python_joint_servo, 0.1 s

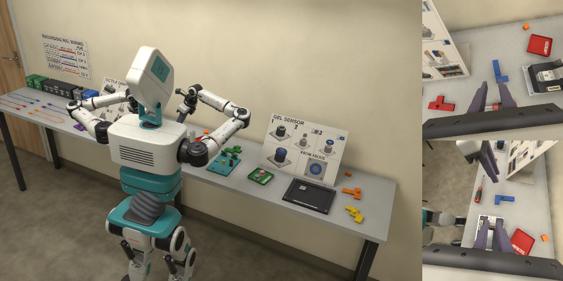R joints 102 23 -83 97 -74 74 -7, 444 48 198, 6 44 -90, 99 -13 0, 21. L joints 90 67 -75 127 -101 86 52, 460 259 148, 43 -6 -90, -12 -99 0, 30. Torso joints 345. Base. Camera -1180 -765 1178, 80 30 -51, 36 -93 2
right.servo_j([1.782, 0.402, -1.446, 1.690, -1.299, 1.298, -0.122])
right.gripper.move(0.021)
left.servo_j([1.577, 1.177, -1.312, 2.217, -1.765, 1.498, 0.909])
left.gripper.move(0.030)
torso.move(0.345)
base.move(0.000, 0.000, 0.000)

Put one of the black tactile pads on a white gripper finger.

right.gripper.move(0.036)
